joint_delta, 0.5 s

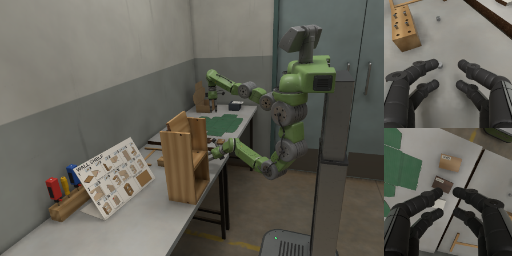R joints 22 60 35 14 56 -142 -78, 647 -427 281, 0 0 -100, -36 93 0, 14, tips 19 -15 146, 18 15 147, -18 15 147, -18 -15 146. L joints -36 -8 30 79 -4 -56 120, 586 -92 63, 78 -27 -57, -39 -92 -9, 28, tips 19 22 146, 18 -22 147, -18 -22 147, -18 21 147. Torso joints 669. Base. Camera 14 1347 862, 39 -85 -35, -92 -39 -8

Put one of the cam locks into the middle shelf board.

R500498503499501498501500 L545551493442564495495500 B500500500
